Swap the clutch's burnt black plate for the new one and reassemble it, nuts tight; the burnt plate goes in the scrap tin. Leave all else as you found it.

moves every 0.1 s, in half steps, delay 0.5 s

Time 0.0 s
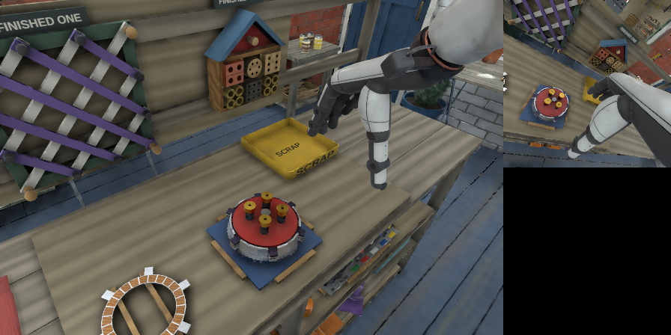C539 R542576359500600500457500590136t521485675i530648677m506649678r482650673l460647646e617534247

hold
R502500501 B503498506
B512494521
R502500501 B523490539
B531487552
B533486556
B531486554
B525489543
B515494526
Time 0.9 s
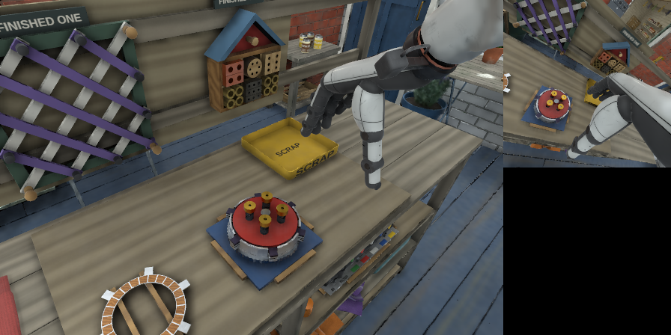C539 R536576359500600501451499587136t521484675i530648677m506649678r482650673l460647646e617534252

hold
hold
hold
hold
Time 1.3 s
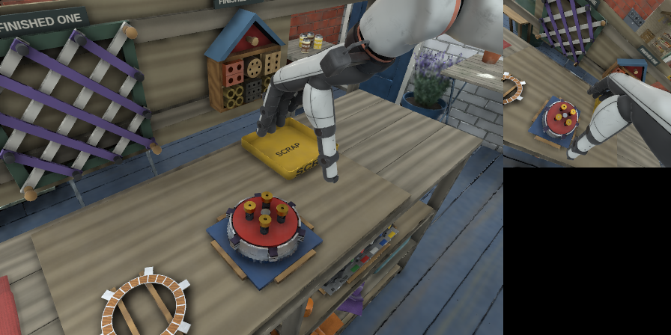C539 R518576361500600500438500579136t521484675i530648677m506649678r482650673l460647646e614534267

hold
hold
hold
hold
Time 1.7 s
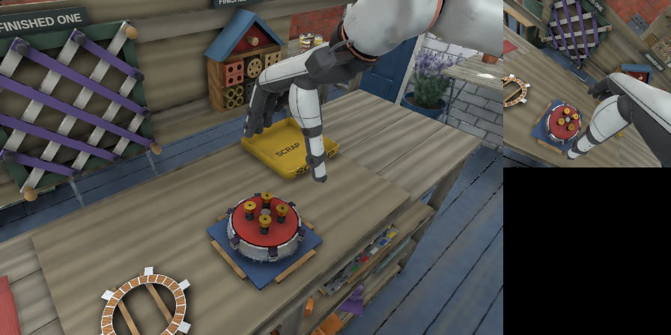C539 R516576360500600501437500578136t521484675i530648677m506649678r482650673l460647646e614534268

Ri501500500r500491501l500499501
Ri502500500m502500500r500454496l502475509
Ri503500500m503500500r502414462l507431500
Rr503425433l510413463
Rr503462431l506441435
Rr501492461l502481443
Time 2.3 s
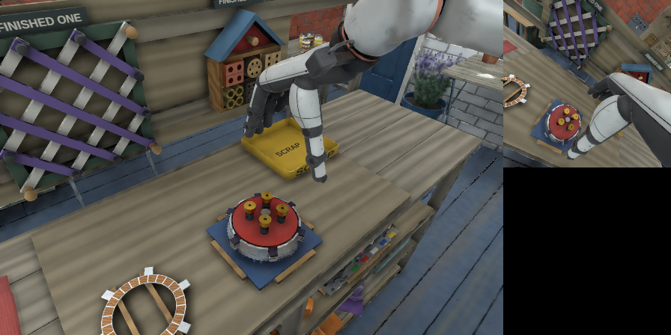C539 R516576360500600500437500578136t521484675i530648677m506649678r482649673l460647646e614534268

Ri501500500r501499487l500500474
Rr500500497l502500497
R500504500t500505501i500492501m500495500r500500498l501500497
R500512500500502500500t500510501i500487501m500489500r500500498
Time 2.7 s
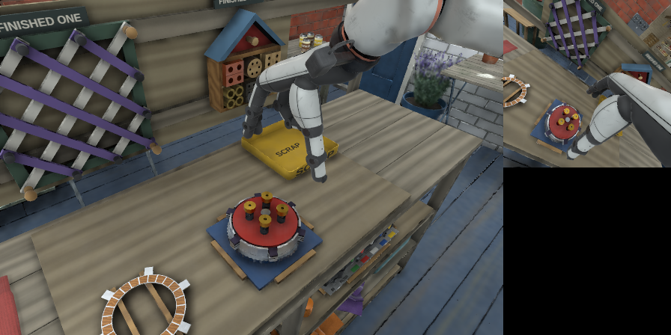C539 R516576360500600500437500578136t521484675i533648677m509649678r485558609l469555613e614534268

R499522502500508500500t500511501i500486500m500488500
R496528502502520501500t500513500i500489500m500488500
R494532501503534503500t500512500i500488500m500488500
R496530499504544501500t500512500i500487500m500488500
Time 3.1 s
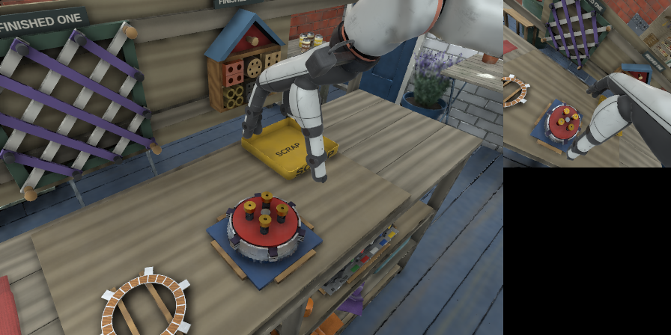C539 R516576360500600501437500578136t521484675i534648677m509649678r486557596l470554589e614534268

R497526500506552502500t500513500i500488500m500488500
R496524502506556502500t500512500i500488500m500488500
R497524500506558499500t500511500i500488500m501488500
R494524501507558498500t500510500i500488500m501488500
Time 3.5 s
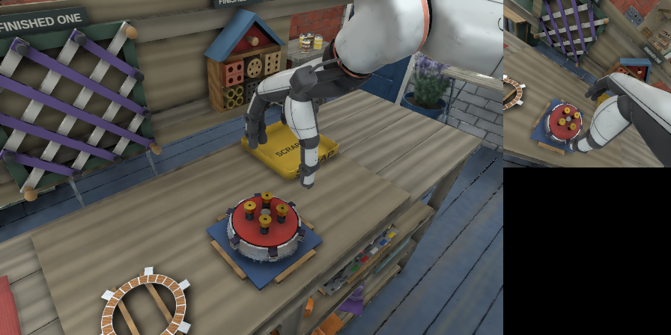C539 R515583360499600501449499586107t522502677i533628678m508632678r486557594l470555585e615534268

R494524501507556498500t500510500i500488500m500488500
R494526501504556498500t500510500i500488500m500488500
R494526501504558498500t500509500i500488500m500488500
R494526501504558495500t500510500i500495500m500488500
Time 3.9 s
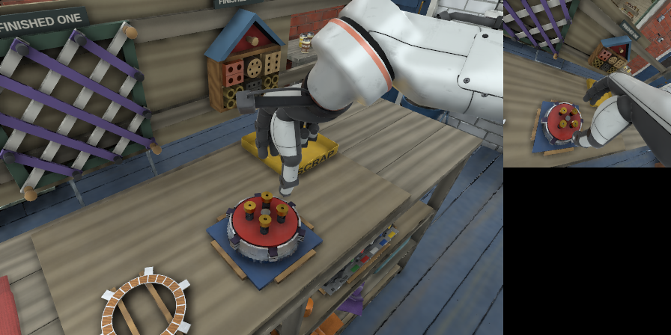C539 R514588361499600505489495599076t522517677i533612678m509616678r486557594l470555585e612533273

R494526501502556494500t500510500i500496500m500495500
R494526501502556494500t500505500i500499500
R494528501504556495500t500507498i500493498m500495498r500501498l500500498
R494530501501552496500t500501500i500499500m500498500r500501500l501500500
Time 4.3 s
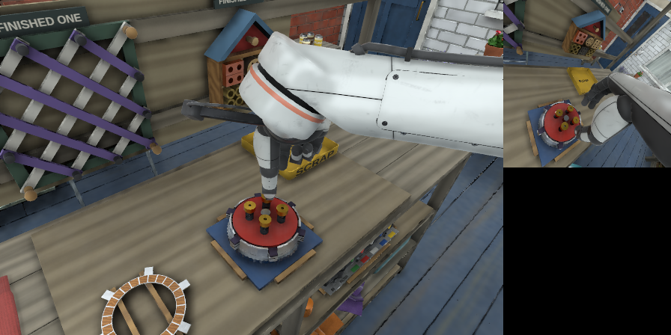C539 R513593361502599510531490594048t522529677i533596678m509600678r486557594l470555585e600532279

R496530502501542496500t500502500i500499500m500499500
R499530502500526497500t501514497i499495499m500495498r500500498l501501498
R500526500498512499500t500502500i500501500m500500501r500499500l500501500
R503518500t500506499i500498500m500496500r500500499l500500499
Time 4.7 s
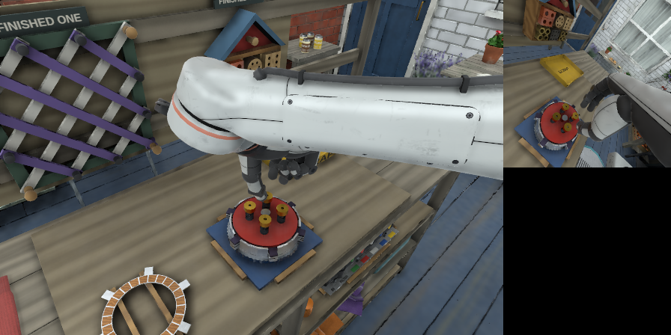C539 R512599361509599511567486573033t522538676i533591678m509594678r486557593l470555584e583535287

R503512500t499493502i501505501m500503501r500500502l500499502
Rm500502500
R503500500l500500501
hold
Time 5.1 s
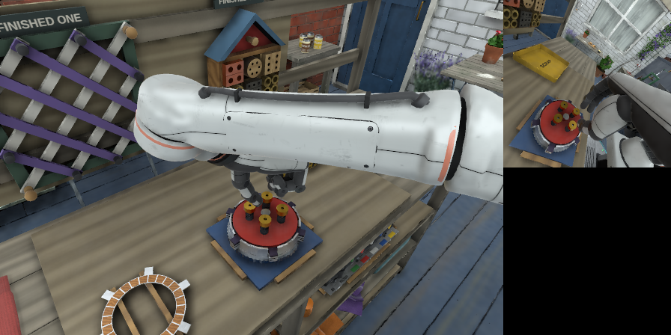C539 R511605361513599510581484556019t522548675i533587677m509589676r486557592l470556583e573539291

hold
hold
hold
R506498499
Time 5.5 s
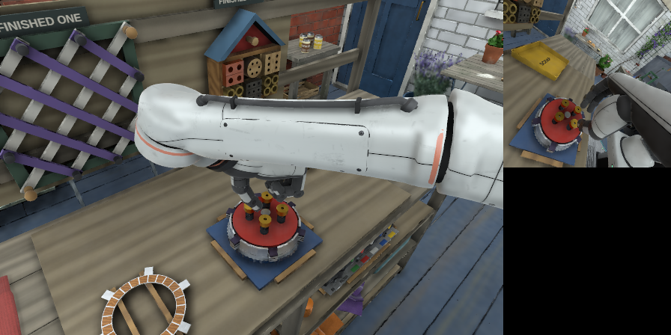C539 R511607361513599509581484556030t521541676i534592678m509592678r486557594l470555585e572539291

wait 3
R503506497
R503514497
R503526497
R504534495
R504538495
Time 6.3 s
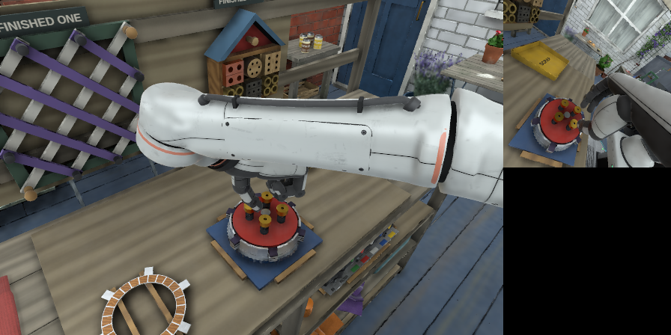C539 R511607361513599509581484556030t521541676i534592678m509592678r486557594l470556585e573539291

R504536495
R503530497500500500500
R504524498
R503516500
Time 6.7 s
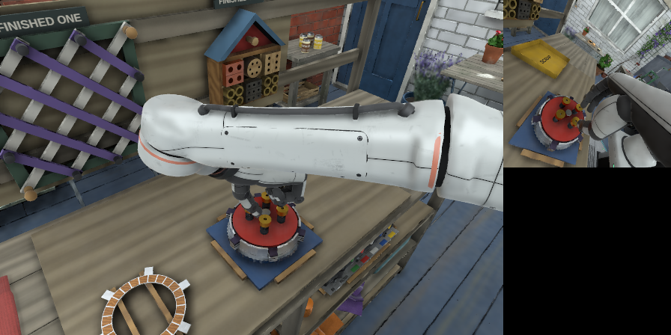C539 R511613361513599509581484556030t521541676i534592678m509592678r486557594l470556585e572539291

R503510500
R503504500
hold
hold
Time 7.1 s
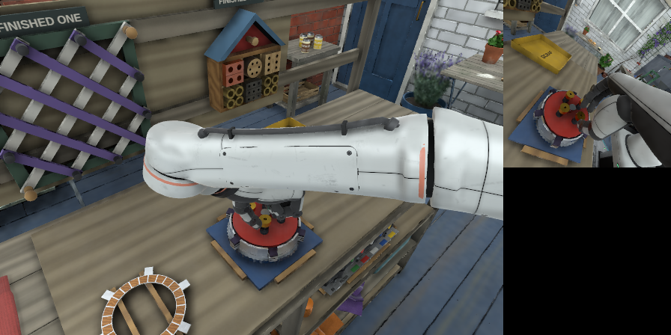C539 R511620360513599509581484556030t521541676i534592678m509592678r486557594l470556585e571539291

R500502500t500503500i500498500m500498500
R498506499t500505500i500495500m500495500
R498504499t500505500
R501500498500498500500t500504500i500495500m500495500
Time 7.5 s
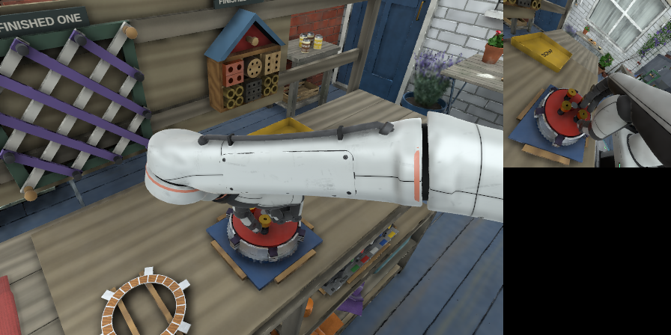C539 R511622360513599509581484556030t521541676i534592678m509592678r486557594l470556585e571539292

R503498500500486500500t500499500i500499500m500495500
R504498498500470500500m500495500
R505498497500454500500t500505499i499497499m500499499
R504498498500442500500t501516496i498491498m499495497r500500496l501500497
R504496498500438503500t502525492i498487496m499491495l501501496
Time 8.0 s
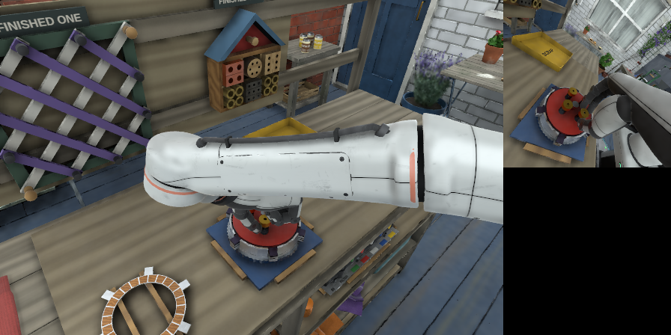C539 R511622360513599509581484556022t521545677i534588678m509587678r486557594l470556585e571540292

R504496498500438503500t503526491i498485495m499490495r500500496
R506496499502436501500i498484495m500490496r500500496l501501496
R506494499502436501500r500500496
R504494498500436503500r500501496l501501497
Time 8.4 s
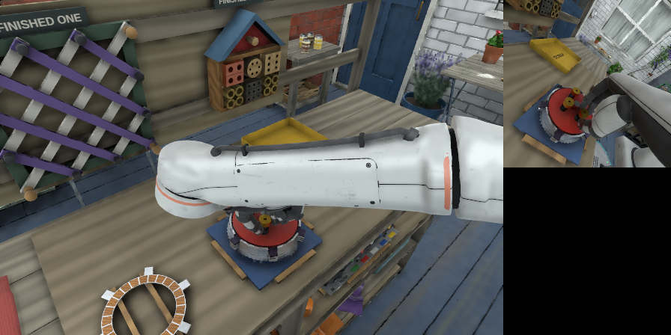C539 R511623360511599512563483576018t521546676i534588678m509584677r486557594l470556585e581536286

R504496498500438503500t503524492r500501496l500501497
R504496498500438503500
R504496498499438502500i497483494r499501496l500501497
R504496498499446502500
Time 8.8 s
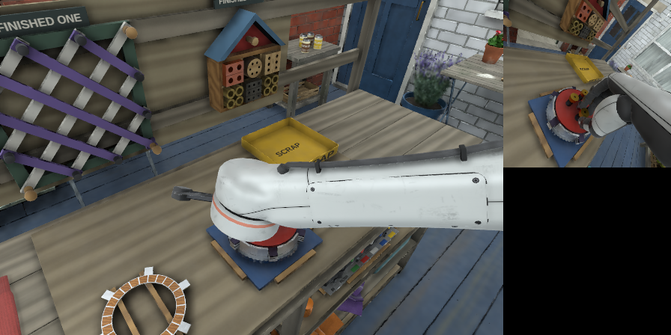C539 R512623360505599516521484596015t521549676i534587678m509583677r486557588l470557579e600532279

R503498497500456503500m499489495r499501497l500501497
R503498497500462503500
R503498497499466502500r500502498
R501498496499470502500
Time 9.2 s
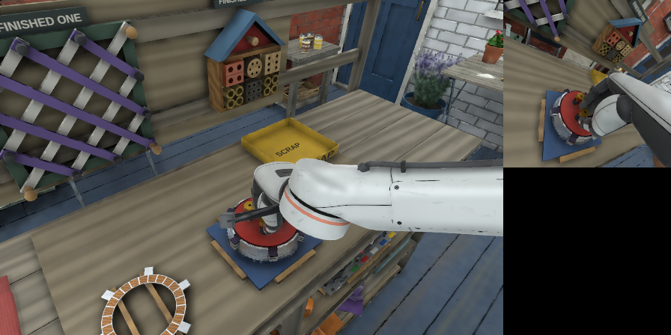C539 R512623360498599516480484597015t521550676i535588679m509583677r486558584l470558576e612533274

R501498496499474502500
R501498496499476502500
R501498496497476500500
R502498494497474500500
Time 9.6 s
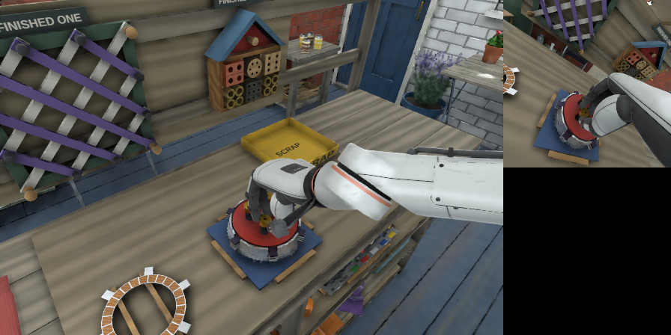C539 R512623360492599514444484581014t520550676i535588679m508584677r486559580l469559573e618534266

R502498494497474500500
R502498494496474502500
R501498493496472502500t506522492r499501499
R501498493497472500500
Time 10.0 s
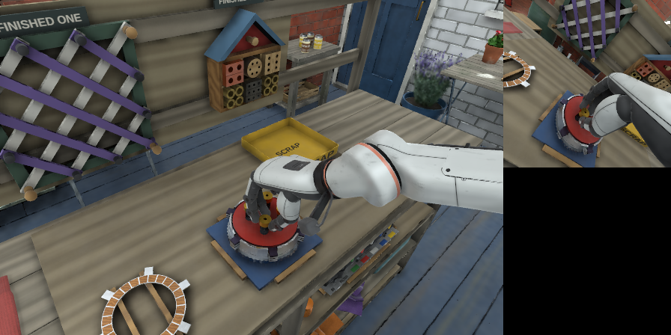C539 R512623361489599513431484570014t519550676i535588678m508584677r486560580l469559573e617535265

R501496493497468500500
R501496493496466502500
R501496493496472502500
R501496493497482503500
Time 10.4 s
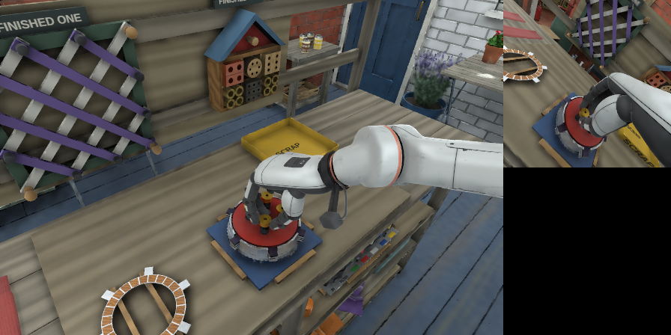C539 R512623361487599510417484554014t519550676i535588678m508584677r486560580l469559573e613534266

R501496493497490503500
hold
hold
R500494490t505517494i497487495m500491496
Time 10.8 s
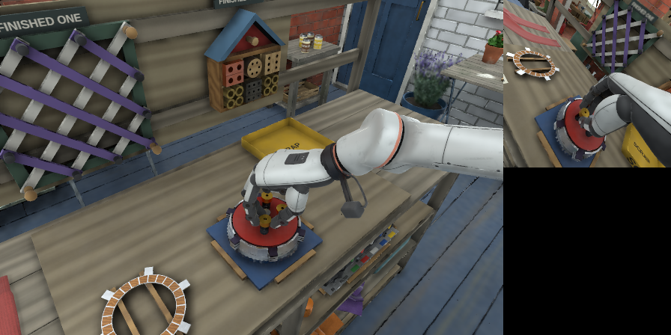C539 R512623361486599507407484534015t520550676i535588678m508584677r485561579l469559572e609533270

Rt502506499i499495499m500497499
Rt500499500i500501500m500501500l500500501
R502490491t500499500m500501500l500500501
R501484493497500500500t501499500i500502500m500501500l501500500
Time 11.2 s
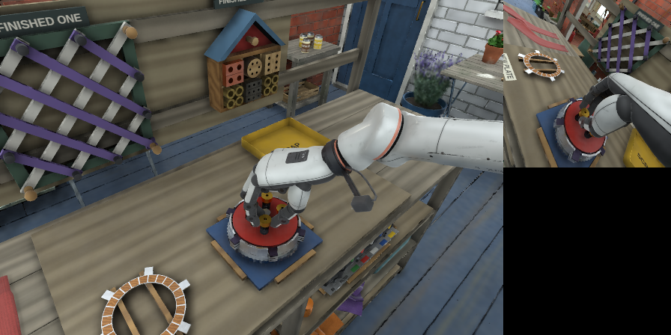C539 R512623361484599506406483528016t520549676i534588678m508584677r485561579l469559572e608533271

R501478496498506499500t501498500i500502500m500500499l501500500
R500472500497516497500t501495500i500504500m500503499r500499502l501499501
R500470503497526497500t501494500i500502499m500504499l500499502
R501478506500534497500i499501499m501504500r501497509l501496505
R499488507500536497500r500498506l501498508
R499494507500536497500i499500500r500499504l501500505
